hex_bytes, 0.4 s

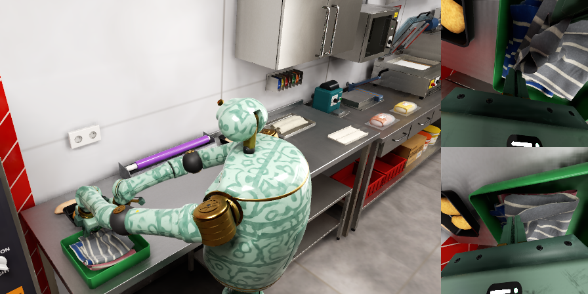R -404 1024 1163, -29 95 7, 65 25 -72, 4. L -509 1021 1117, -23 97 12, 65 25 -71, 2. Base. Camera 1105, 1 48 88, 100 -3 0

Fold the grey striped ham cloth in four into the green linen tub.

800800800800800800F547F97F3807800800800E32800800800
